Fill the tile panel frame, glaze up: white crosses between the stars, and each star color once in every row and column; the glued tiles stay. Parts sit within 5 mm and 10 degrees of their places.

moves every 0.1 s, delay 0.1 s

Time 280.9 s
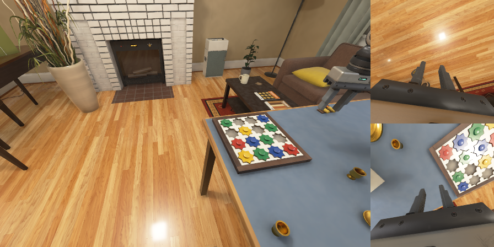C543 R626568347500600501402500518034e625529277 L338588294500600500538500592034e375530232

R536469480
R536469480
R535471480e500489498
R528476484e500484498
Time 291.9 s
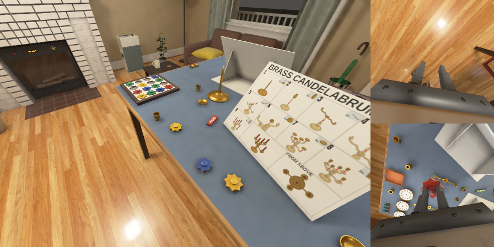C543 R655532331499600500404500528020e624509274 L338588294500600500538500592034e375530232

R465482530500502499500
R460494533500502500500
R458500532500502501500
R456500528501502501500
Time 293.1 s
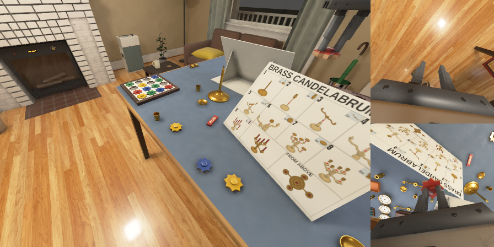C543 R595525352500600500407500537020e610497287 L338588294500600500538500592034e375530232

R452507482500502500500e501498497
R457518485500502501500e502502499
R466532488500502501500e505508500
R476543491500502501500e508513500
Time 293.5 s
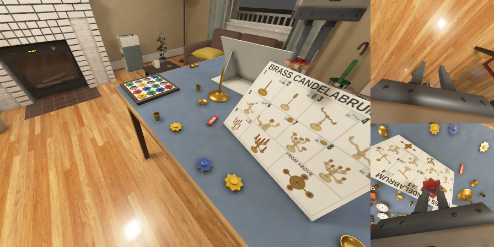C543 R575531345501600500408501540020e611496286 L338588294500600500538500592034e375530232

R484549494500502501500e508515501
R490551496500502501500e507516501
R494549497500502501500e507519502
R497543498500502500500
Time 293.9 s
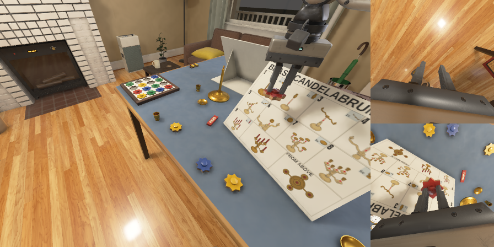C543 R569552342500600500410500543020e613502286 L338588294500600500538500592034e375530232

R498536499
R499527500500501500500
R500518500
R500510500
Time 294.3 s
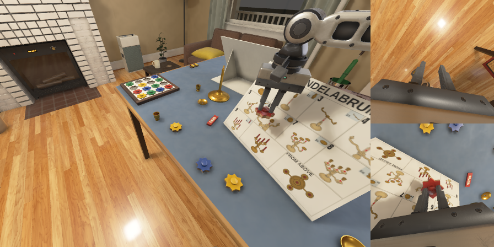C543 R568566342500600500411500545020e615508288 L338588294500600500538500592034e375530232

R500504500
hold
hold
B500500504
B499500514
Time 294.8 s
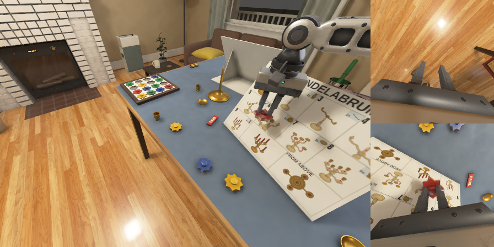C543 R568568342500600500411500545020e615509288 L338588294500600500538500592034e375530232

B497500528
R499499500 L499500498 B495500542
B493500554
R499500500 B492499563
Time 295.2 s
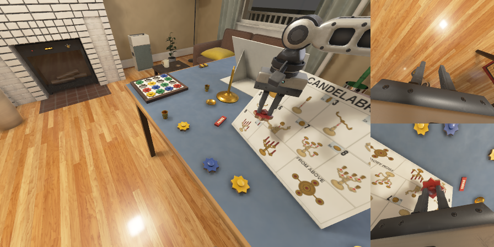C543 R568568342500600500410500545020e615509288 L338588293500600500538500592034e375530231

R499500500 L500500499 B492499569
B492499571
B492500570
B492500566
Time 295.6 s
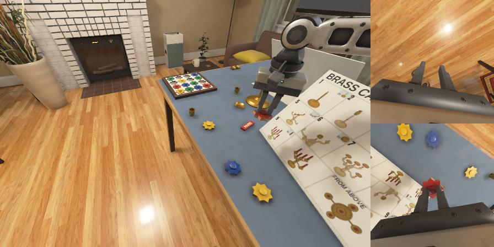C543 R567568342500600500411500545020e615509288 L338588293500600500538500592034e375530231

B493500558
B495500548
R501500500 L500500501 B496500535
L500500502 B497499521
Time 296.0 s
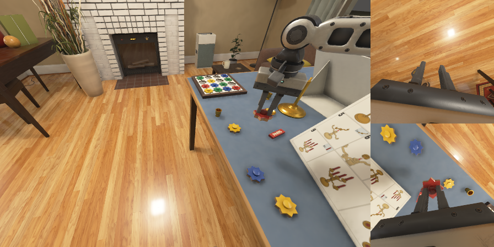C543 R567568342500600500411500545020e615509288 L338588293500600500538500592034e375530231

B500500508
R502500500 L501499502 B506500500
B514500498
L500501501 B523500499
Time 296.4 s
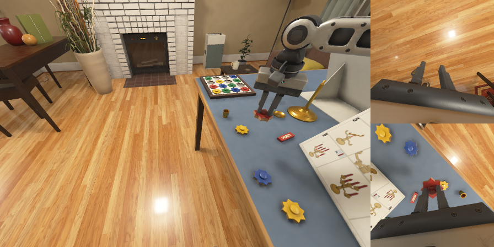C543 R568568342500600500411500545020e615509288 L338587294500600500538500592034e375530232

B531500500
B539500499
B546500499
B552500498
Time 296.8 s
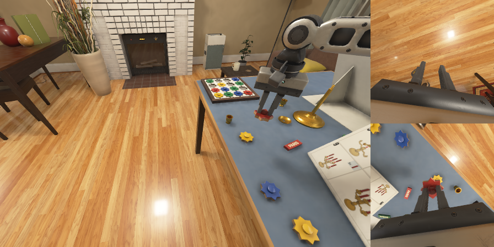C543 R568568342500600500410500545020e615509290 L338588294500600500538500592034e375530234

B557500498
B561500498
B565500498
B567500498
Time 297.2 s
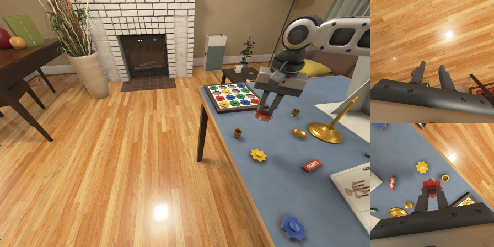C543 R568568342500600500411500545020e615509288 L338588294500600500538500592034e375530232

B568500498
B569500498
B568500498
B566500498
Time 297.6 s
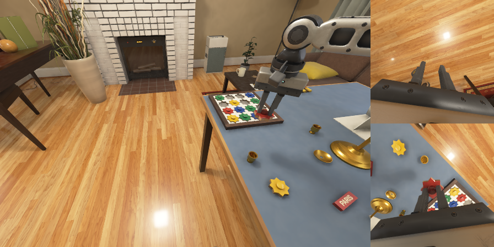C543 R568568342500600500411500545020e615509288 L338588294500600500538500592034e375530232

B563499498
B558499498
B553500498
B547500498
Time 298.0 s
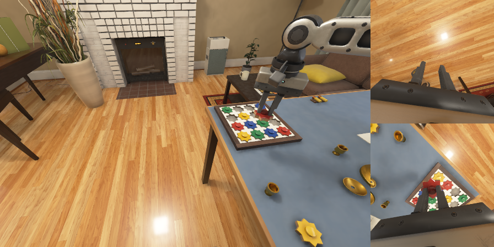C543 R568568342500600500411500545020e615509288 L338588294500600500538500592034e375530232

B541500499
B534500499
B526500499
B517500499
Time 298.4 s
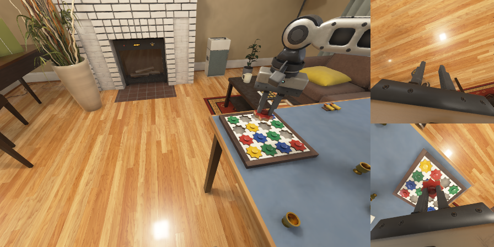C543 R568568342500600500411500545020e615509288 L338588294500600500538500592034e375530232

B508500500
hold
hold
hold
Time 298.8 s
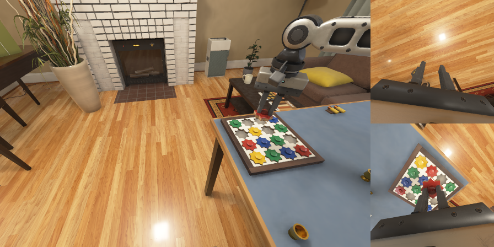C543 R568568342500600500411500545020e615509288 L338588294500600500538500592034e375530232

R500500500
hold
hold
R501504506
R503509513
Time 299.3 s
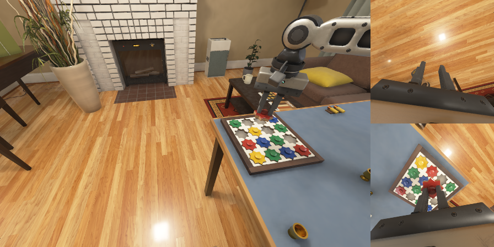C543 R568568342500600500410500545020e615509288 L338588294500600500538500592034e375530232

R506515522
R508520531
R509525538
R510528541
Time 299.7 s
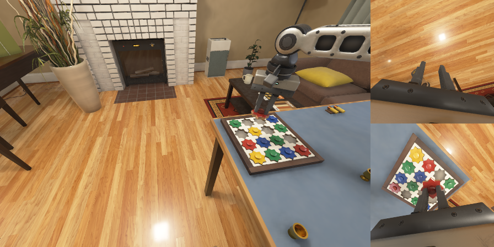C543 R570575351500600499411500545020e611511293 L338588294500600500538500592034e375530232

R510529539
R508529534e477512521
R505528524
R503525515
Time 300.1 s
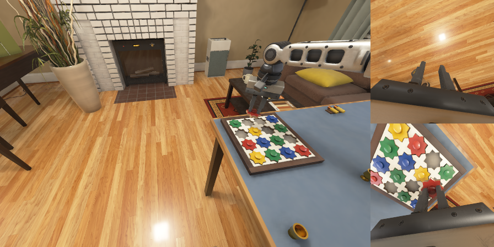C543 R574587368500600499411500545020e601516303 L338588294500600500538500592034e375530232

R502519507
R501512502
R500506500
hold
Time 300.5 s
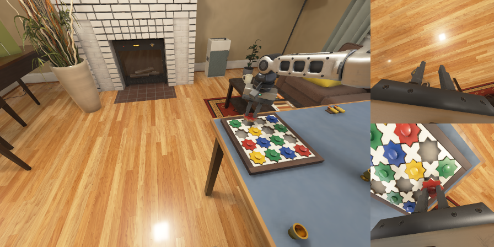C543 R575596372500600500410500545020e598521306 L338588294500600500538500592034e375530232

hold
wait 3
R500500499
hold
hold
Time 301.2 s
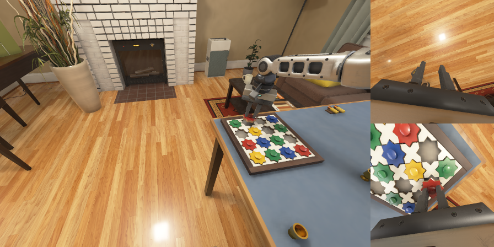C543 R575597372500600500410500545020e598521306 L338588294500600500538500592034e375530232

hold
R501502500500501500500
R501506499
R501508499
R500509500
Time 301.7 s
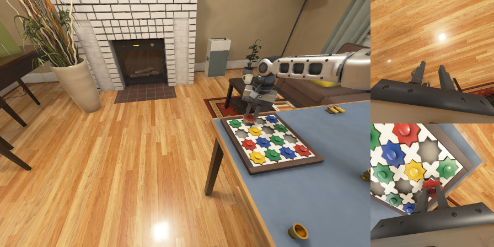C543 R575598371500600500411500545020e598522306 L338588294500600500538500592034e375530232

R500508500
R500507500
R500507500
R499507500
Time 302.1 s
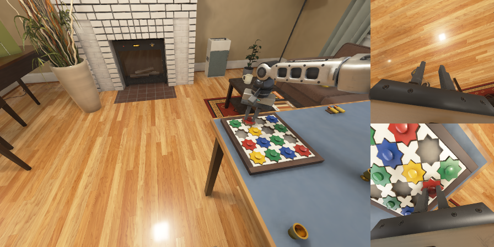C543 R576601371500600500411500545020e598524307 L338588294500600500538500592034e375530232

R500509500
R500510500
hold
hold
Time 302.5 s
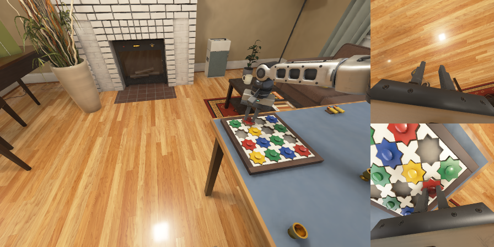C543 R576602372501600499411501545020e598524308 L338588294500600500538500592034e375530232

R500502500
R500496500
R500494500
hold
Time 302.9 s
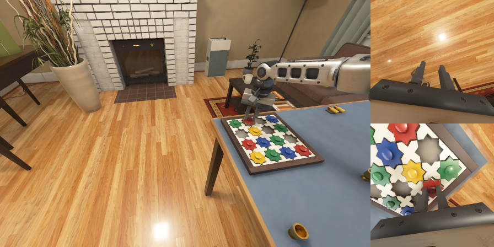C543 R576601371500600500411500545020e598524307 L338588294500600500538500592034e375530232

hold
hold
R499503500
R499505500
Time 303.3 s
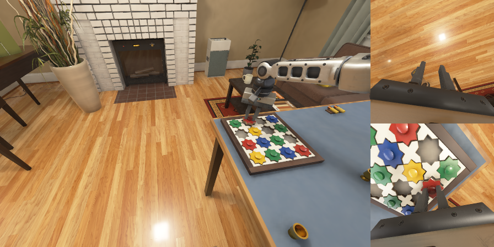C543 R576600371500600500411500545020e598523306 L338588294500600500538500592034e375530232

R500504501
R500503501
hold
R499501501
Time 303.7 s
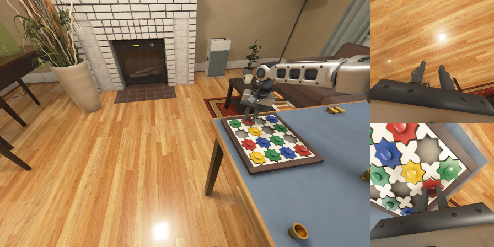C543 R575602372500600500411500545020e598524307 L338588294500600500538500592034e375530232

R499500500
R499500499e499496500
R500500499
R501499499
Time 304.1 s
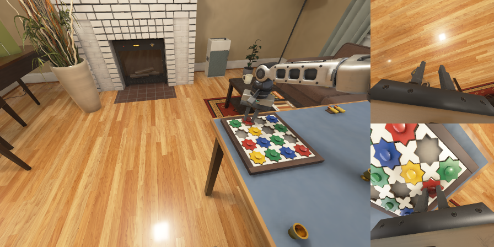C543 R575602372500600500411500545020e597523307 L338587294500600500538500592034e375530232

R501500500
R500501501
R499503501
R500504500
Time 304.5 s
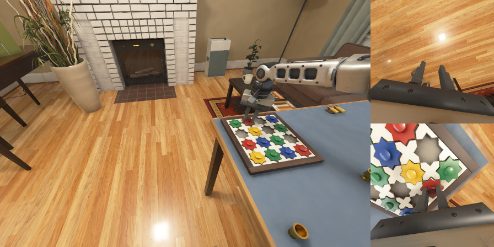C543 R575602372500600500411500545020e597523307 L338587294500600500538500592034e375530232

R500505500
R500504500
R500502500
hold
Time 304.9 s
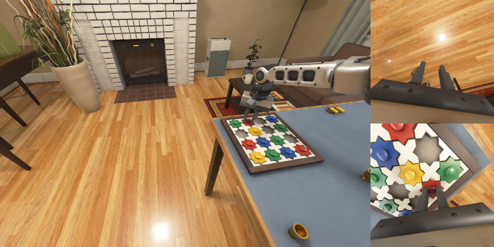C543 R575604372500600500411500545020e597524307 L338587294500600500538500592034e375530232

hold
R500501500500501500514
hold
hold
hold
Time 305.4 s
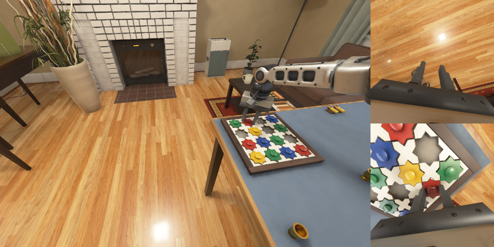C543 R575604372500600500411500546034e597524307 L338587294500600500538500592034e375530232

R500497500
R500490500
R499478497
R497466489
R495461479
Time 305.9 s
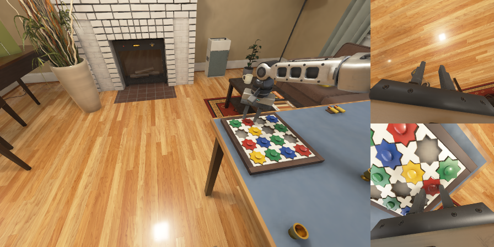C543 R575599371500600500411500546034e598522306 L338587294500600500538500592034e375530232

R492463468e523478478
R490467461e524481475
R490471459e522486475
R491475462e518490478
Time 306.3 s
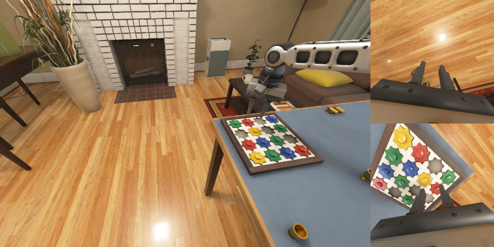C543 R572583358500600501411500546034e608514297 L338588294500600500538500592034e375530232

R492479468
R494485476
R496490484
R498495491
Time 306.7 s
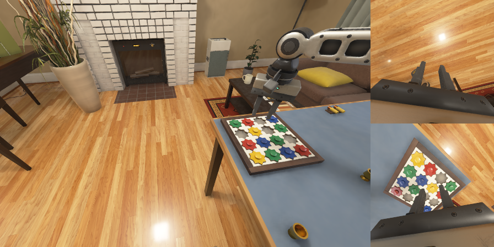C543 R568574344500600501411500546034e615510289 L338588294500600500538500592034e375530232

R499498496
hold
hold
hold
B499500497
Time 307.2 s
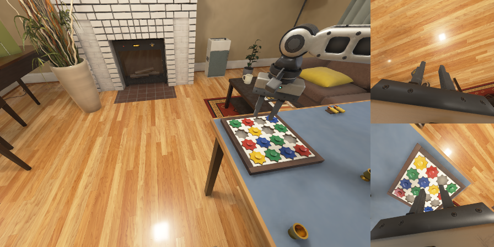C543 R568572342500600500411500546034e615510288 L338588294500600500538500592034e375530232

B499500492
R500500500 B499500486
B499500480
L500500501 B498500474
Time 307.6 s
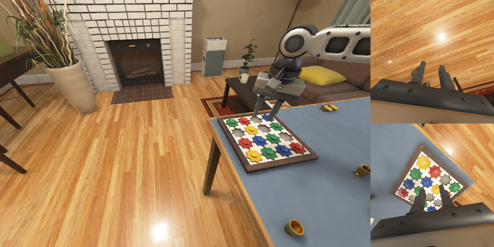C543 R568572342500600500411500546034e615510289 L338588294500600500538500592034e375530231

R501500500 B497500468
L501500501 B497500463
B497500458
B496500453
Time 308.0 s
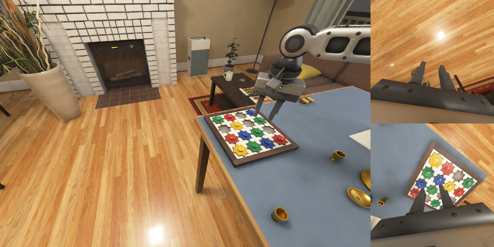C543 R568572342500600500411500546034e614510290 L338588294500600500538500592034e375530230

B496500449
R501500499 B495500444
B495501439
B495501435
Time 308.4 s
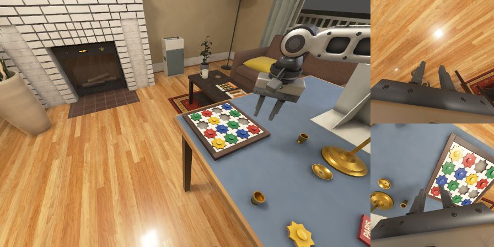C543 R568572342500600500411500546034e614510291 L338588294500600500538500592034e375530229

L500500501 B495500432
B494500429
B494500426
B494501423
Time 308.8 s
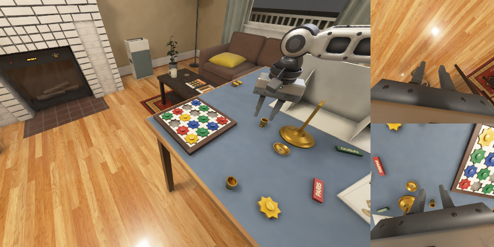C543 R568572342500600500411500546034e614511291 L338588294500600500538500592034e375530229

B494501421
B494500419
B493500418
B493501417
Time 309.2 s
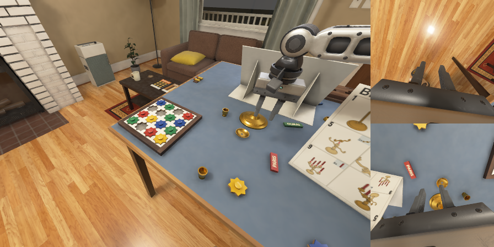C543 R568572342500600500411500546034e613511291 L338588294500600500538500592034e375530229

R500499499 B493501416
L500500500 B494500416
B494500416
B493501417
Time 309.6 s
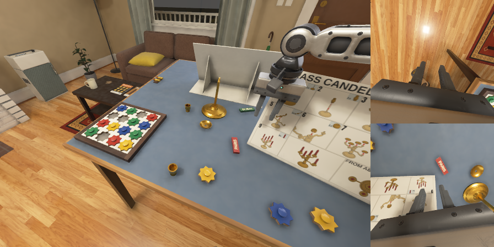C543 R568572342500600500411500546034e614511291 L339588294500600500538500592034e375530228

R500500500 B493501418
B493500419
B494500421
B494501424
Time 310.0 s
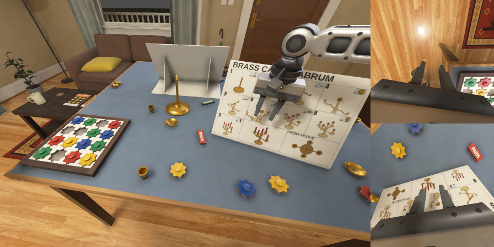C543 R568572342500600500411500546034e614511291 L339588294500600500538500592034e375530229

B494501426
B494500429
B495500432
B495500436
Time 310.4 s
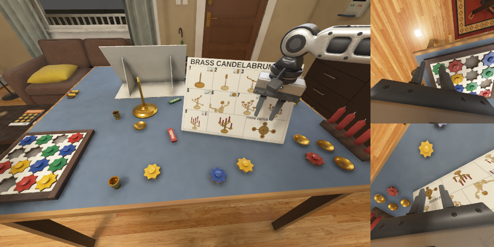C543 R568572342500600500411500546034e614511291 L338588294500600500538500592034e375530229

R499500500 B495500440
L500500499 B496500445
L500500499 B496501449
B496501454
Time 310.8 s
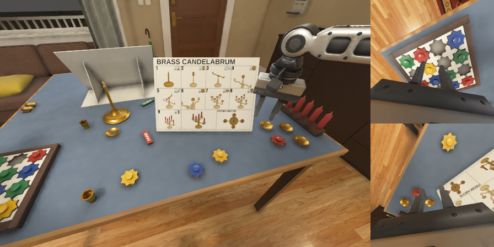C543 R568572342500600500411500546034e614511290 L339587294500600500538500592034e375530230

L499500499 B497500459
R499500500 B498500464
B498500469
B498500475
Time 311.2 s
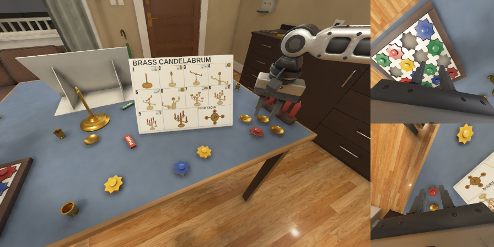C543 R568572342500600500411500546034e616511288 L338587294500600500538500592034e375530232

B498500481
B499500487
R499500501 L499500499 B499500492
hold
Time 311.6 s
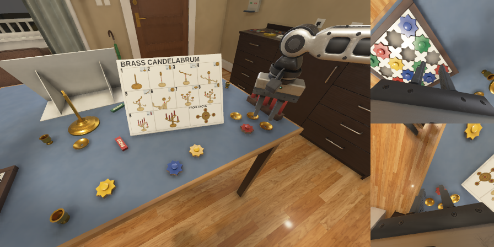C543 R568572342500600500411500546034e615511288 L338588294500600500538500592034e375530232

hold
hold
hold
hold
R501504504500500500503 L507500500500500500503
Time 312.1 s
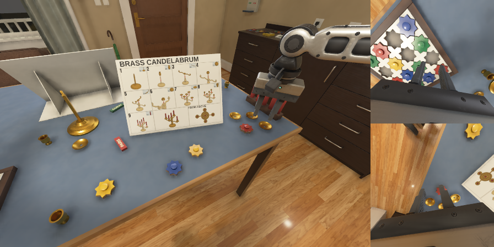C543 R568572342500600500411500546034e615510288 L338587294500600500538500592034e375530232

R502509510 L515501501
R503515518 L527501501
R504521524 L537501502
R506526529 L544502502
